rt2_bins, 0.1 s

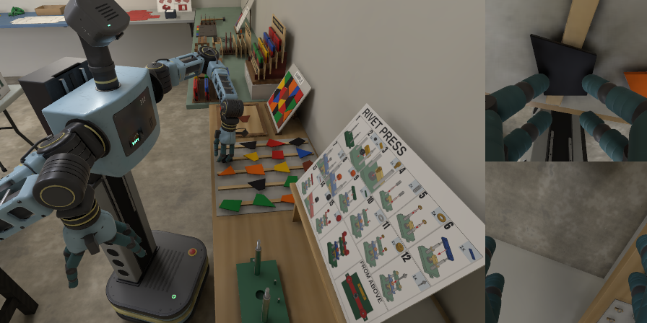R 249 -403 229, -1 0 -100, 73 68 0, 112, tips 19 -66 131, 19 66 131, -19 66 131, -19 -66 131. L 304 224 30, -20 -13 -97, 56 -83 0, 26, tips 18 21 131, 19 -22 131, -19 -21 131, -19 20 131. Base. Camera 595 -650 747, -18 76 -63, 97 22 0

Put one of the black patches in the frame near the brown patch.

0 128 128 128 128 128 128 0 128 128 128 128 128 128 128 128 128 128 128 128 128 128 128 128 128 128 229 128 128 128 128 128 128 128 128 128 128 128 128 128 128 128
